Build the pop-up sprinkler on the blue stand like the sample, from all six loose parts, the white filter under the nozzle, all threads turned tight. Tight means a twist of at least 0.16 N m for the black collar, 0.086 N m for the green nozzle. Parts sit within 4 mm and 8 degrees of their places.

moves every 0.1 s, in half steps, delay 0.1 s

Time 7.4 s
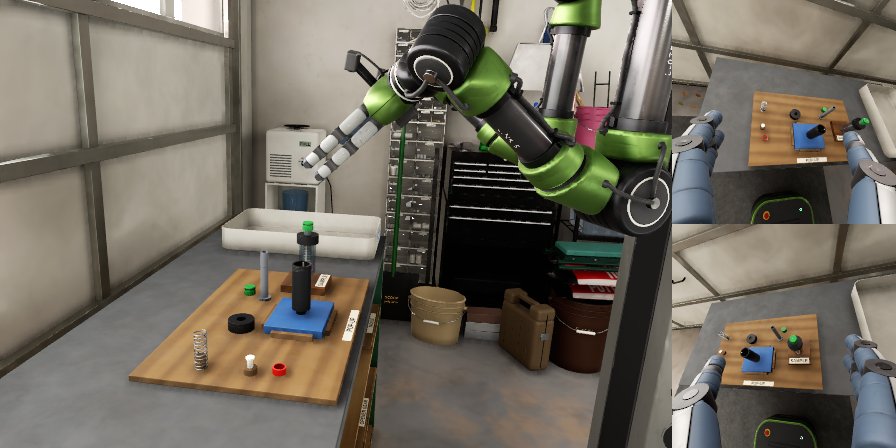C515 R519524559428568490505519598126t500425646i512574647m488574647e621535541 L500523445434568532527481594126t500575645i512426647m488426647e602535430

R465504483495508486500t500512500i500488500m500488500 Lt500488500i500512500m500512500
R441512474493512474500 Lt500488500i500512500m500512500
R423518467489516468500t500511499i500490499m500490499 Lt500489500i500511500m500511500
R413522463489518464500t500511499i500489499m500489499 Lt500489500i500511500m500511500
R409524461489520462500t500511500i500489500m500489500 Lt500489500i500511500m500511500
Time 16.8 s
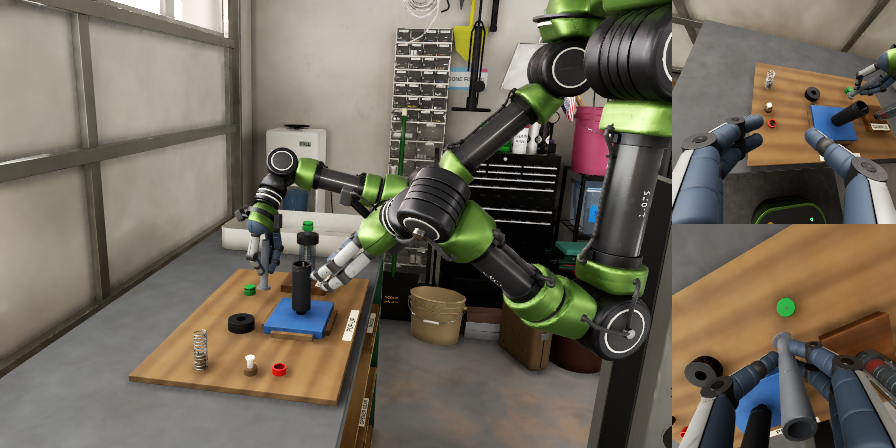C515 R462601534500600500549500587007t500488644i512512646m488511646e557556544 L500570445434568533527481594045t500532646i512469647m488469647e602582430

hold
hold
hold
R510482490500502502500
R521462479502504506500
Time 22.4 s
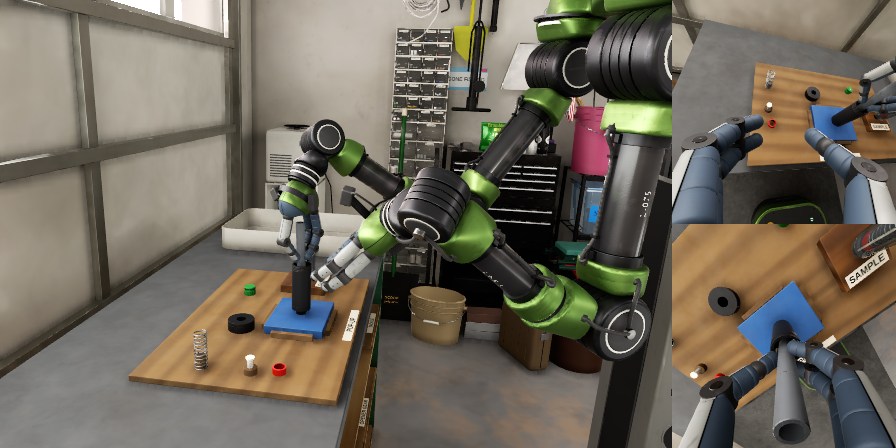C515 R485583504504600506566493574007t500487644i512512645m488510645e570565529 L500570445434568533527481594045t500532646i512469647m488469647e602582430

Rt500497500i500504500m500504500
R504496502t500494500i500507500m500508500
R504480502498500502500t500492501i500507501m500509501
R502460502496500504500t500494501
R502436502494500506500t500497501m500504501
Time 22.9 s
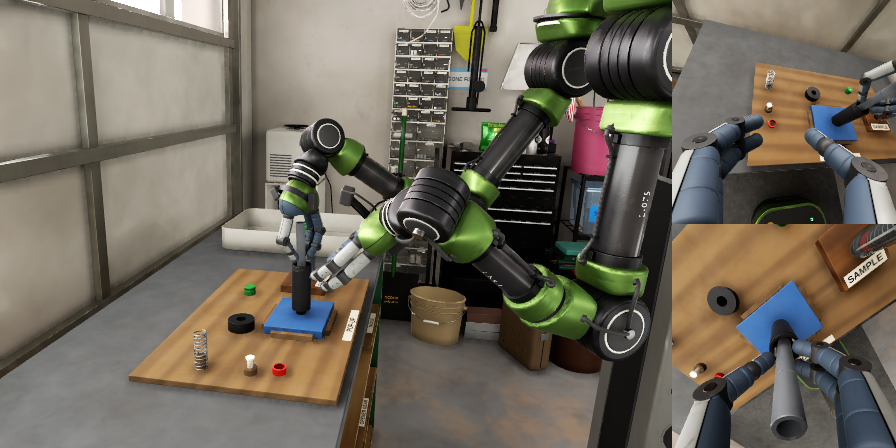C515 R485582504504600506566493574021t500480644i512519646m488518645e570565529 L500570445434568533527481594045t500532646i512469647m488469647e602582430

R502416502494500506500
R506406504492500506500
R508404506
R517424519496500504500
R525446529
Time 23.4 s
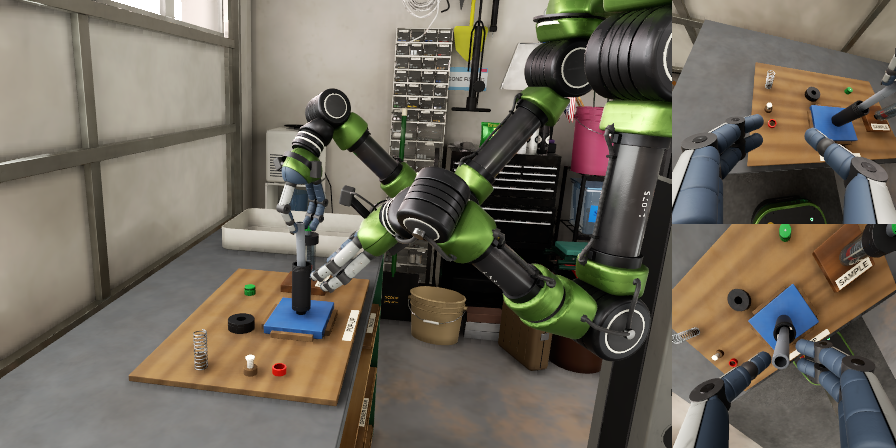C515 R485566505501600501567499575027t500477645i512521646m488521646e565562529 L500570445434568533527481594045t500532646i512469647m488469647e602582430

R527474531
R523488527
hold
hold
hold
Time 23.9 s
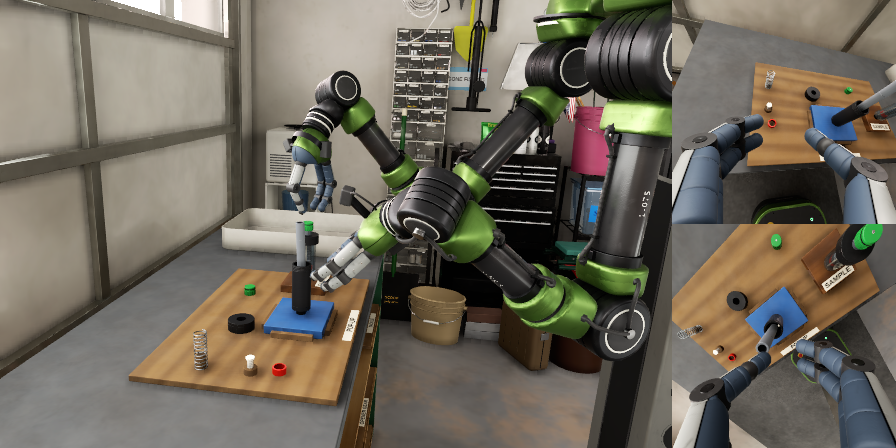C515 R490558510499600500567500575027t500477645i512521646m488521646e565562531 L500570445434568533527481594045t500532646i512469647m488469647e602582430

hold
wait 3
R502506500
R500510500
R498516498498498500500
R498518498
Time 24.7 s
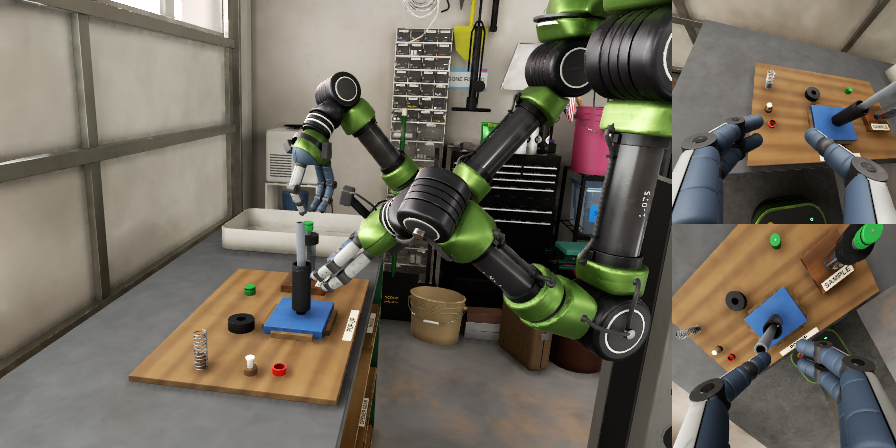C515 R489559510500600500567500575027t500477645i512521646m488521646e565562532 L500570445434568533527481594045t500532646i512469647m488469647e602582430

R498518498
R498518498
R500518500
R502522500
R504530502
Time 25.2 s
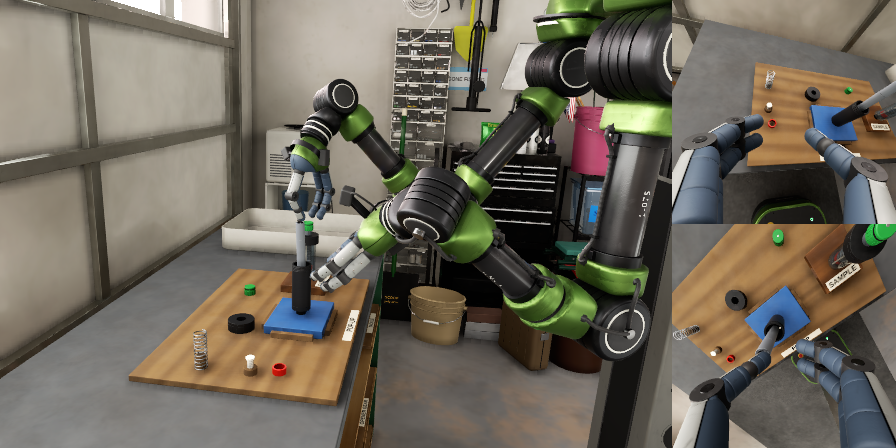C515 R489563509500600499566501575027t500477645i512521646m488521646e566563532 L500570445434568533527481594045t500532646i512469647m488469647e602582430

R504538504
R506548504500500498500t500499501
R506556506
R506558506t500497502
R506560504t500496502
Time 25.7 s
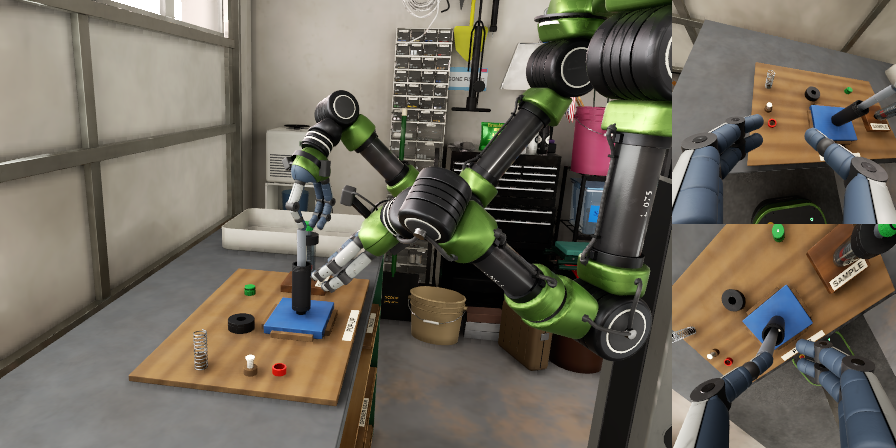C515 R489569509499600499566502575025t500480644i512521646m488521646e569565532 L500570445434568533527481594045t500532646i512469647m488469647e602582430

R506558504t500495502
R508558504t500495502
R508554504
R506550504t500495502
R504542502
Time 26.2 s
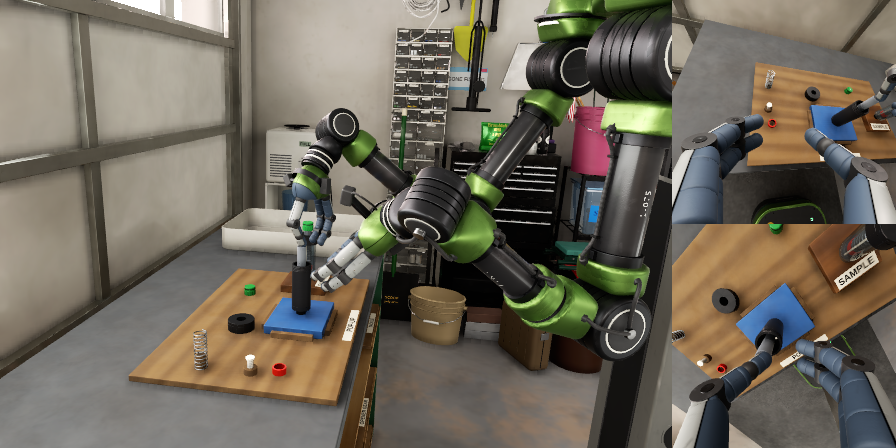C515 R489577510499600498566502575026t500478645i512521646m488521646e574568533 L500570445434568533527481594045t500532646i512469647m488469647e602582430

R504534502t500495502
hold
R504522502
Rt500495503
hold
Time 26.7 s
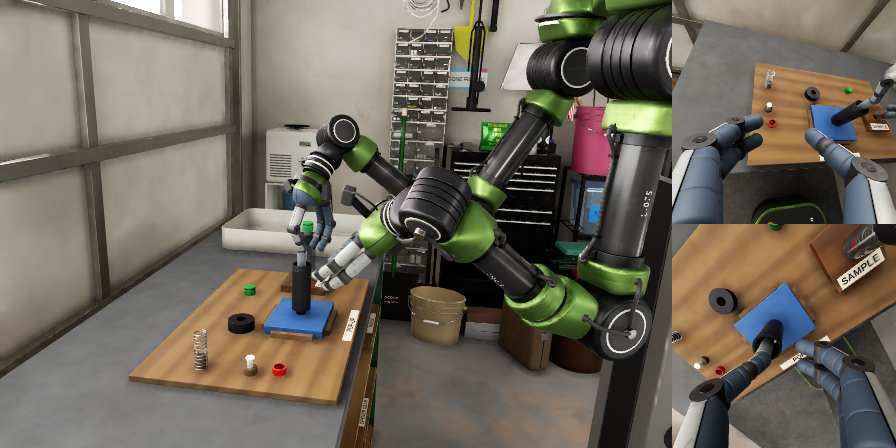C515 R489580510498600498566503575026t500478645i512521646m488521646e576569534 L500570445434568533527481594045t500532646i512469647m488469647e602582430

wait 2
R506516504 L490510506498498492500t500497500i500502500m500502500
R508512506t500493502 L478522511495496484500t500489497i500508498m500508498
R508506508t500493502 L465540515491494472500t500495499i500504499m500504499
R508502508t500494502 L461554519489494466500t500487497i500510498m500510498
R506496504 L459564519487492460500t500505501i500498501m500498501
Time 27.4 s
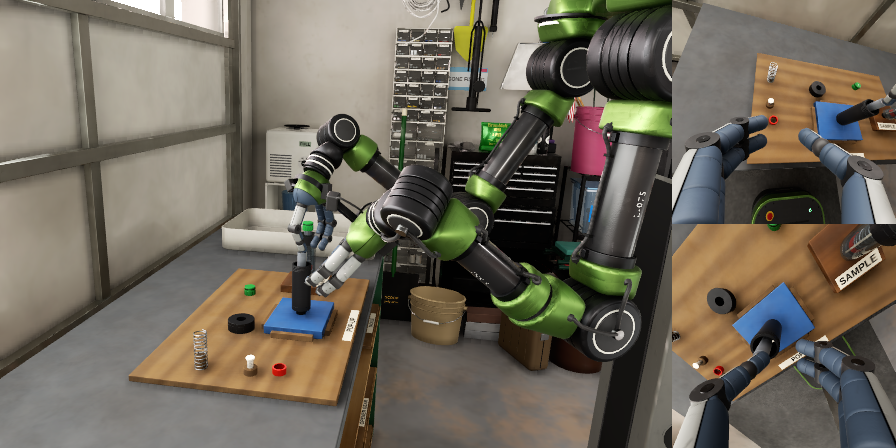C515 R490580511499600498566502575029t500475646i512521646m488521646e576569534 L496574446441575529523481595033t500525644i512474645m488474645e598582429

R504488502t500497501 L461568519487492460500
R504472502t500499500 L463570519485490459500t500508502
R506454504502498502500t500501500 L463572519485490459500
R515448521499492514500t500504498 L465572519483490459500
R529452541499484524500 L465574517483490459500
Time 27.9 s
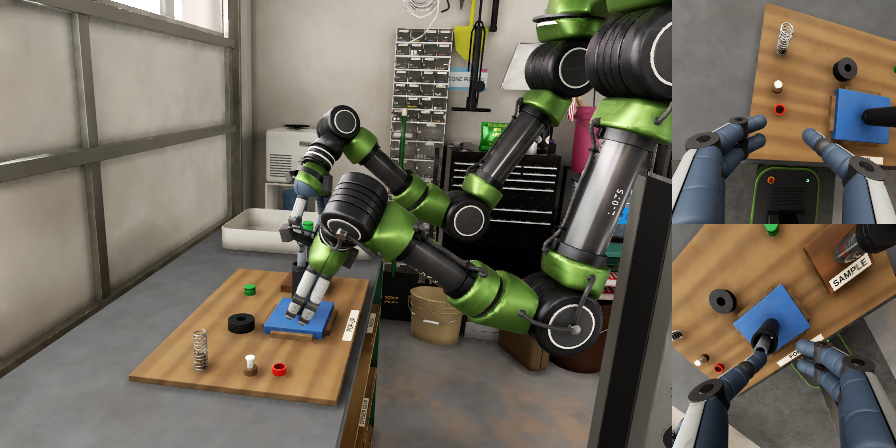C515 R491574511499600499565501576032t500473647i512521646m488521646e574568534 L488589450465592518512486598039t500529645i512473646m488473646e584580429

R538462561499478532500t500503498 L465574517483488459500
R543470572499474534500 L465572517483488461500
R545478574499474536500t500501500 L469566517483490465500
R545484574501474536500 L476556513485492471500
R545486574503476536500 L482540509489494480500
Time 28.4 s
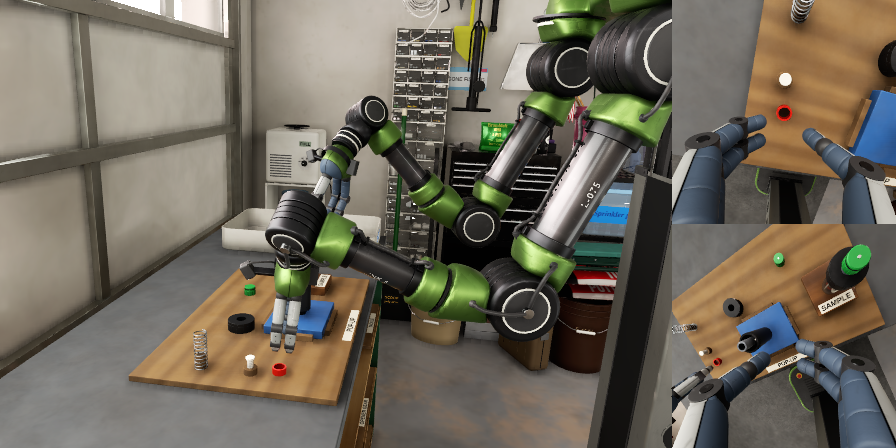C515 R498567524476597496550516585028t500477645i512521646m488521646e583573539 L481604453492600504502496600039t500529645i512473646m488473646e570575431

R547488574505476536500 L490526506493496486500
R547488574507476536500 L496514504
R547490574507478536500 L498508502
R545490576509478536500
R545492576509478536500
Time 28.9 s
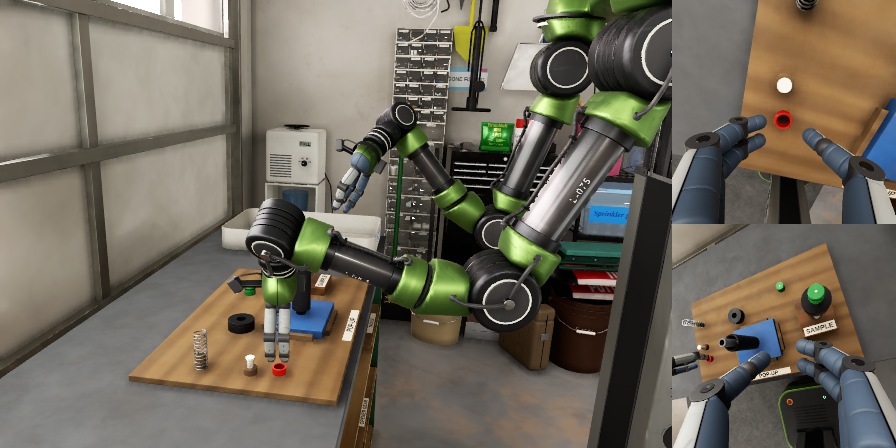C515 R506564540452588493530523593028t500477645i512521646m488521646e598578545 L479609454500600500499500600039t500529645i512473646m488473646e564573432

R545494576511480536500
R543494572511480536500
R540496563511484532500
R534498553509486526500
R525500541507490520500
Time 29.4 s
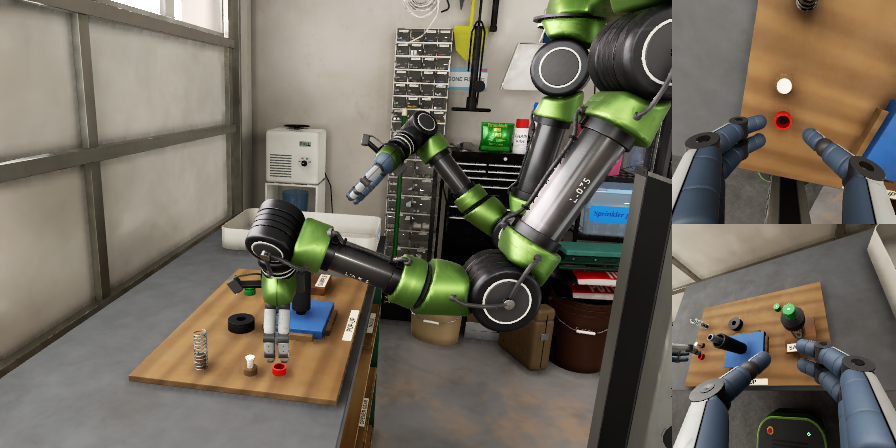C515 R514562555432573491510522597028t500477645i512521646m488521646e611581545 L479609454500600500499500600039t500529645i512473646m488473646e564572432

R517500529505494514500
hold
hold
hold
hold
L504514500
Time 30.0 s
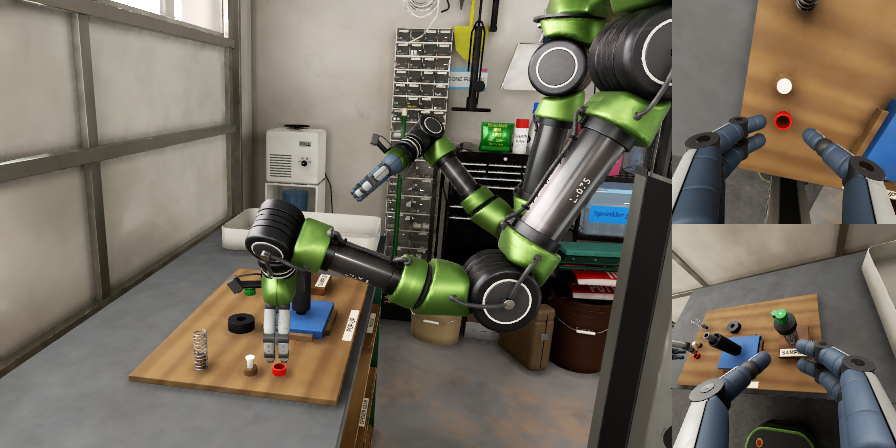C515 R517561559427568490505519598028t500477645i512521646m488521646e615581544 L479609454500600500499500600039t500529645i512473646m488473646e564572432

R502502500 L504528500
L504540500
L504542500
L502536500
L502528500
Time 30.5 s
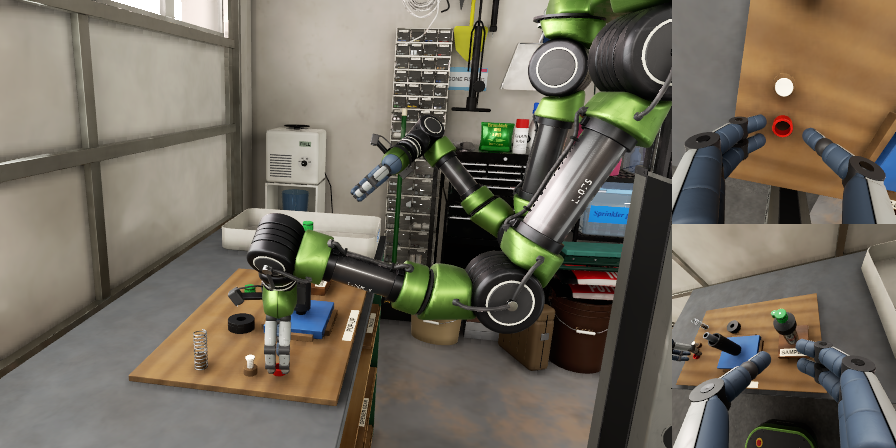C515 R517561559427568490505519598028t500477645i512521646m488521646e615581544 L479615454500600500499500600039t500529645i512473646m488473646e565573432

hold
hold
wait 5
Lt500492500i500508500m500508500
Lt500488500i500511500m500511500
Lt500488500i500511500m500511500
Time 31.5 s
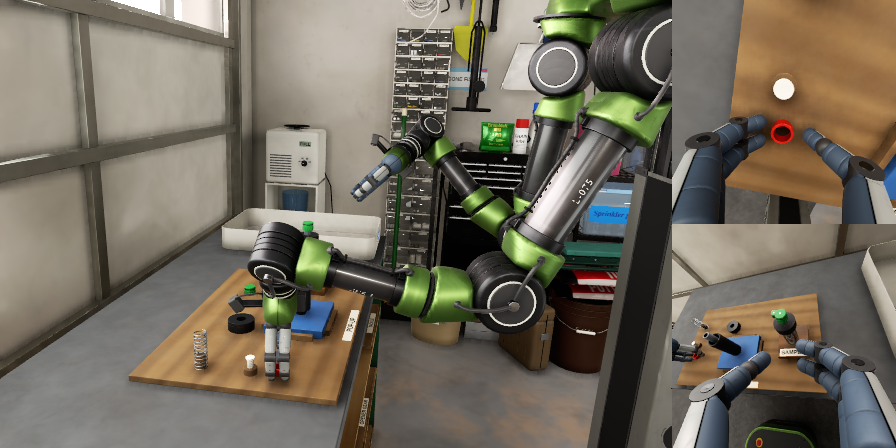C515 R517561559427568490505519598028t500477645i512521646m488521646e615581544 L479617454500600500499500600037t500528646i512474646m488474646e565573432

Lt500496499i500502500m500502500
Lt500493497i500506498m500506498
Lt500489496i500508497m500508497
L502498498
L502490500
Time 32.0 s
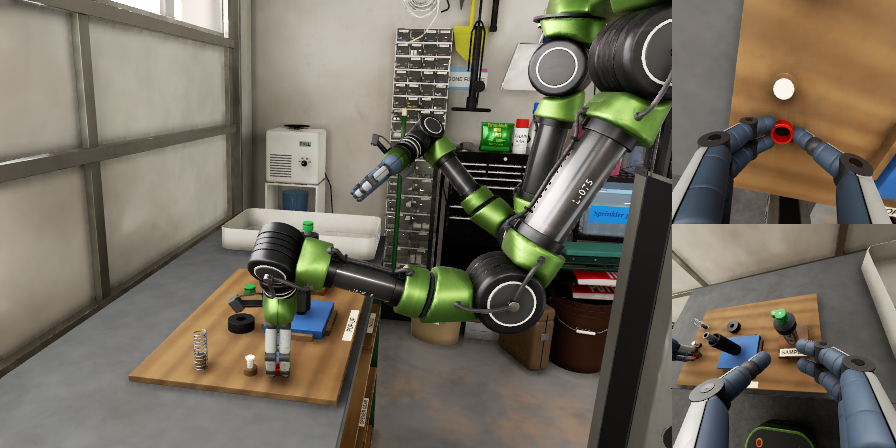C515 R517561559427568490505519598028t500477645i512521646m488521646e615581544 L479617454500600500499500600016t500517644i512483646m488484646e565573432

L502478500t500492497i500508498
L502466500
L502462500
L502462498
L502472498
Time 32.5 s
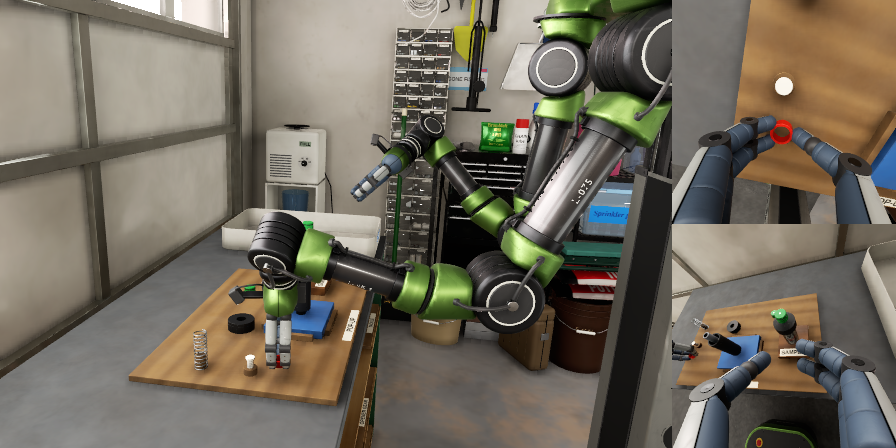C515 R517561559427568490505519598028t500477645i512521646m488521646e615581544 L480613454500600500499500600016t500516644i512483646m488484646e565573432

L500482500
hold
hold
hold
hold
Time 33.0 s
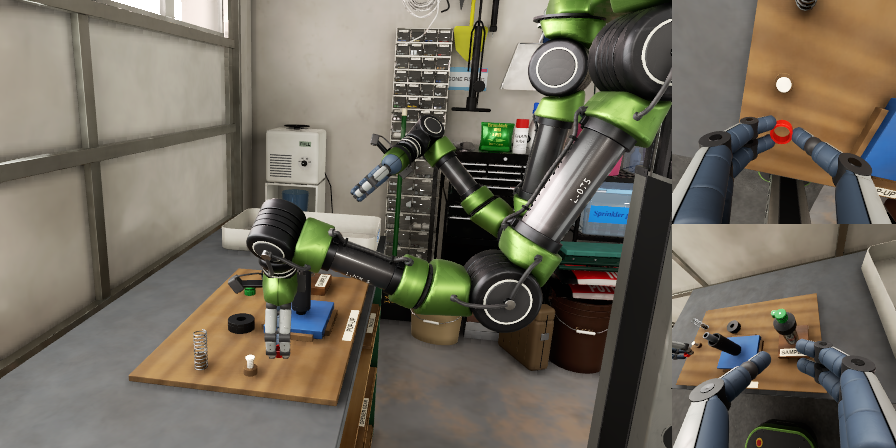C515 R517561559427568490505519598028t500477645i512521646m488521646e615581544 L479609454500600500499500600016t500516644i512483646m488484646e564573432

L507492518502498502500
L515478541502498504500
L522454565504500508500
L525432579504500512500
L527418585505500514500
L527410587505500514500
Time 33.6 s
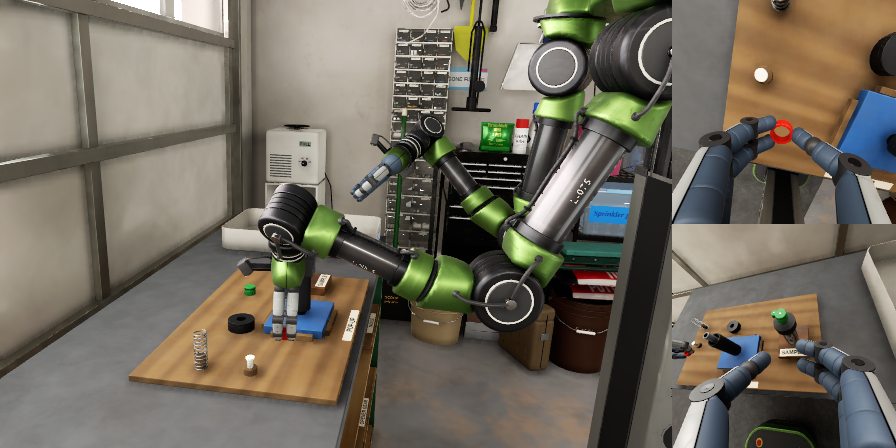C515 R517561559427568490505519598028t500477645i512521646m488521646e615581544 L482602463496600501499499600016t500516644i512483646m488484646e566574435

L527408587505500514500
L525406587505500514500
L527408587505500514500
L529412589505500514500
L531420595505500514500
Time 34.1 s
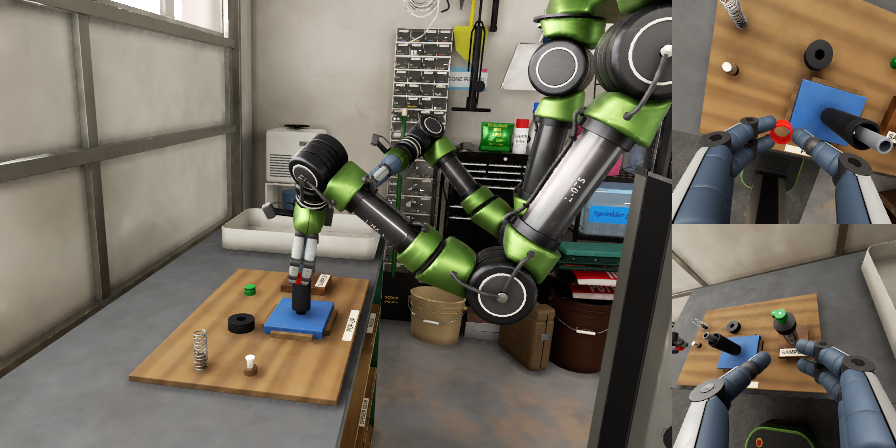C515 R517561559427568490505519598028t500477645i512521646m488521646e615581544 L487583481485599505499495600016t500516644i512483646m488484646e567573441

L530434599505500514500
L527464591506500512500
L523496577506500510500
L516518553
L511526530504500506500
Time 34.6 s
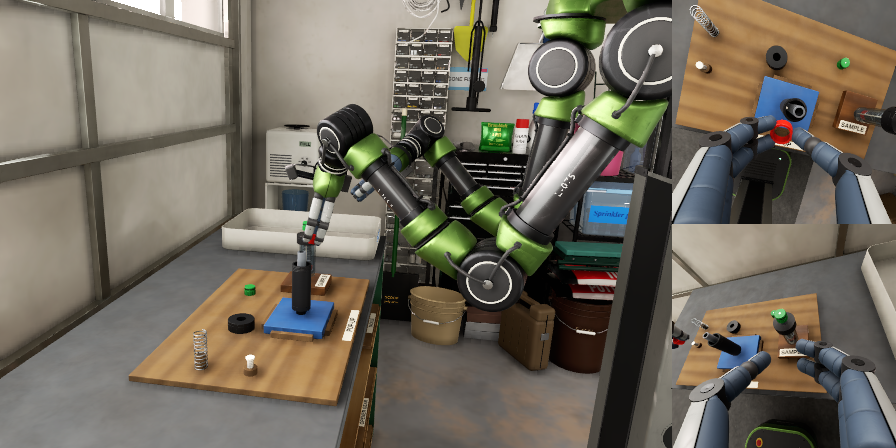C515 R517561559427568490505519598028t500477645i512521646m488521646e615581544 L492571501476597508499492600016t500516644i512483646m488484646e567572449

L508520512
hold
L502504500
hold
hold
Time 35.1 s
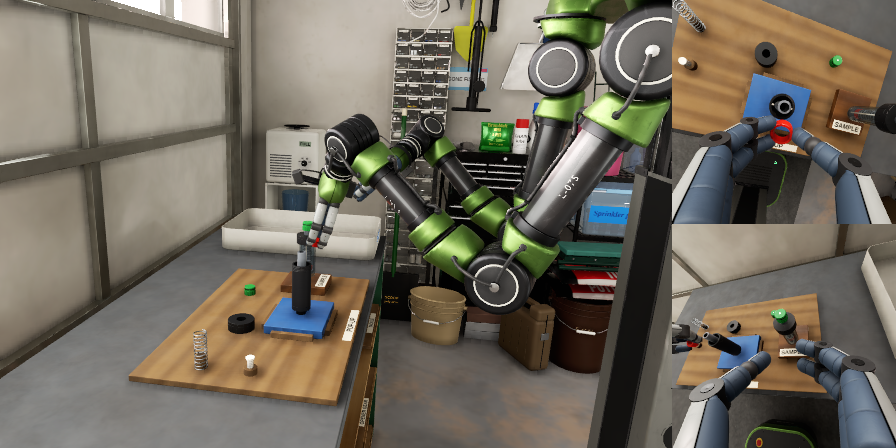C515 R517561559427568490505519598028t500477645i512521646m488521646e615581544 L493574505473596509500490600016t500516644i512483646m488484646e570573449

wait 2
L492504498
L484508499
L474512501
L472516501
L476516501500498500500
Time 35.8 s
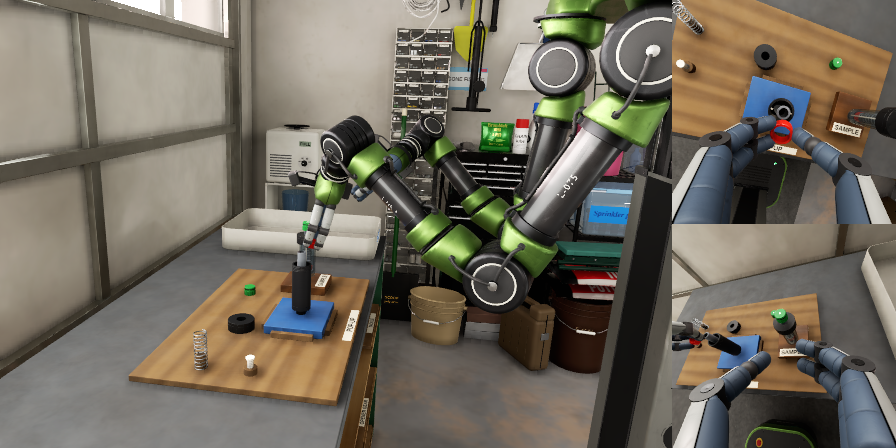C515 R517561559427568490505519598028t500477645i512521646m488521646e615581544 L491575505473596509500490600016t500516644i512483646m488484646e569573449

L484516499
L492512500
L498510498
L500506500t500493498i500509497
L500504500
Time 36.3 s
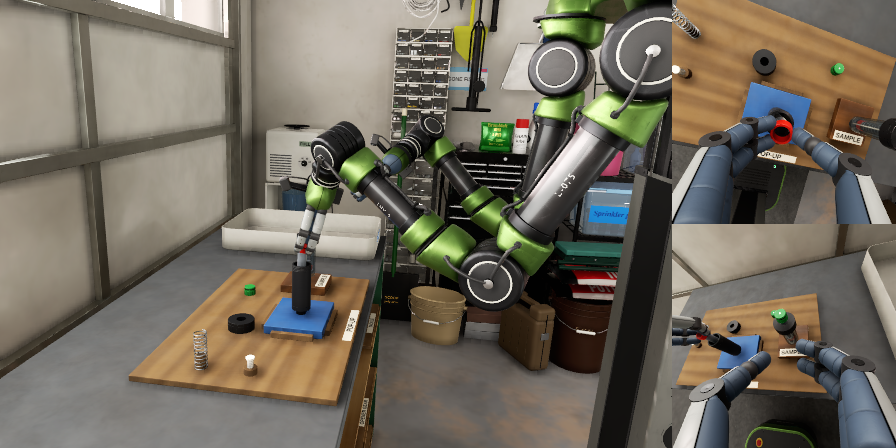C515 R517561559427568490505519598028t500477645i512521646m488521646e615581544 L487578505473596509499490600016t500516644i512483646m488484646e568572449

L498502502498500498500
L498502502496500496500
L496504502492500488500
L496506502487500480500
L494508504481500469500
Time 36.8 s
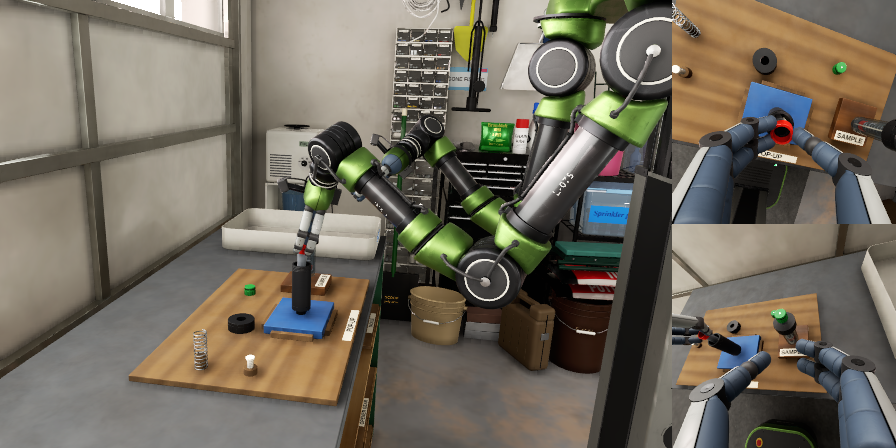C515 R517561559427568490505519598028t500477645i512521646m488521646e615581544 L486579506476597507498492600016t500517645i512484646m488484646e566571450

L496512504479500465500
L496514502485500473500
L500516498
L502518496
L502518496
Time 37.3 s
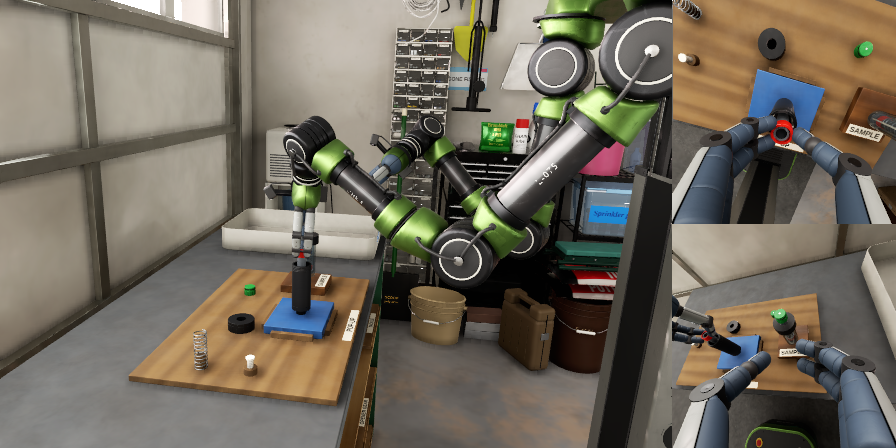C515 R517562559427568490505519598028t500477645i512521646m488521646e615581544 L486581506495600496498504600016t500517645i512484646m488484646e557565455

L502518498
L500514498
L500510500
hold
L502502498
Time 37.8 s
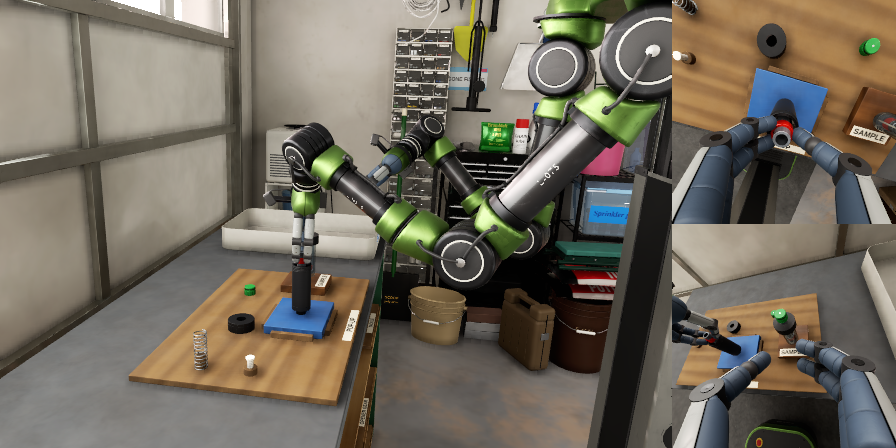C515 R517561559427568490505519598028t500477645i512521646m488521646e615581544 L486584506495600496498504600016t500517645i512484646m488484646e558566455

hold
hold
hold
Lt500494498i500506498m500505499
Lt500498499i500502499m500502499
Lt500501500i500499500m500499500
